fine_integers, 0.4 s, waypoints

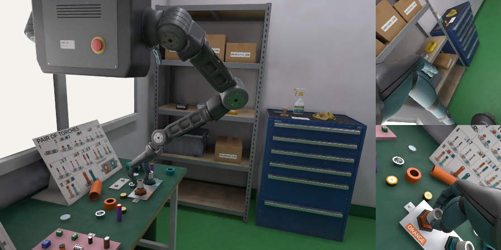R 186 -63 67, 4 -6 -100, -26 96 -7, 21, tips 15 28 124, 24 65 125, 6 65 125, -10 44 55. L 680 99 589, 0 1 -100, -82 58 0, 96, tips 15 12 123, 21 -106 124, 4 -106 125, -13 -107 122. Base. Camera -742 -505 563, 94 24 -22, 26 -97 4
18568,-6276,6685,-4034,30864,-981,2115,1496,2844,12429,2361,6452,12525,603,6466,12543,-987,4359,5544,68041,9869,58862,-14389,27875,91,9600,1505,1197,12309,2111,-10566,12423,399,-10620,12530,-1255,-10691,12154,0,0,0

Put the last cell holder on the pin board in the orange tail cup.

18565,-6380,6531,-4019,30811,-25,628,1547,4220,12041,2271,5856,12372,586,5664,12242,-986,4366,5545,68027,9876,58832,-14390,27875,91,9600,1503,1197,12309,2112,-10565,12424,399,-10619,12530,-1257,-10691,12154,0,2,-2
